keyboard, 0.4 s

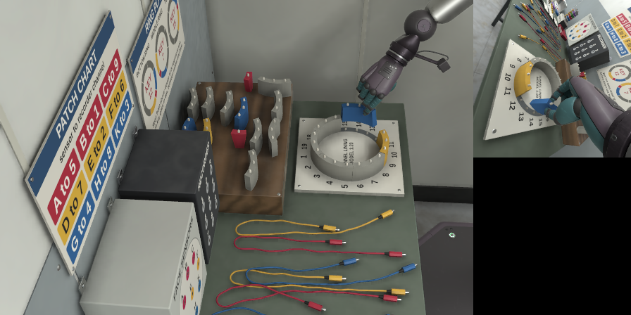R 263 1037 1175, -34 94 10, -55 -11 -83, 4, tips 15 34 124, 16 59 125, 7 45 62, -10 43 56, -22 42 51. Base. Camera 1064, -5 71 70, 100 7 0

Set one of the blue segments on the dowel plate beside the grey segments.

> a1 f26 w1 x4
